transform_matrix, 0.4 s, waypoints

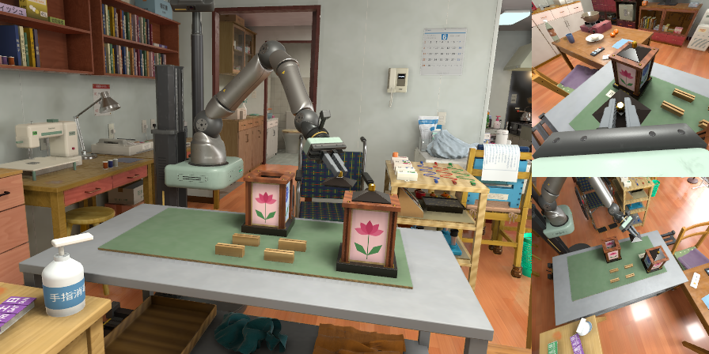R 596 -431 187, 53 -65 -54, -78 -63 0, 14. Base. Camera 660 -1552 395, -23 95 -20, 97 24 2
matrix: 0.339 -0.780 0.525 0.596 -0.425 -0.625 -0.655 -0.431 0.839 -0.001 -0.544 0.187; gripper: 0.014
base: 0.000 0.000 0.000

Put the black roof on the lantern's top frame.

matrix: 0.361 -0.750 0.554 0.515 -0.408 -0.661 -0.630 -0.435 0.839 0.001 -0.545 0.229; gripper: 0.001
